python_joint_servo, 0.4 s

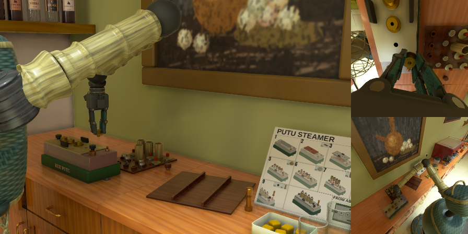R joints 117 12 65 110 -69 -64 14, 590 142 185, 0 0 -100, 96 -29 0, 24. Torso joints 727. Base. Camera -324 -1175 536, 71 68 -19, 69 -72 1
arm.servo_j([2.040, 0.202, 1.126, 1.917, -1.213, -1.120, 0.250])
arm.gripper.move(0.024)
torso.move(0.727)
base.move(0.000, 0.000, 0.000)

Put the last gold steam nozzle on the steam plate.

arm.servo_j([2.038, 0.151, 1.198, 1.937, -1.204, -1.154, 0.072])
arm.gripper.move(0.020)
torso.move(0.728)
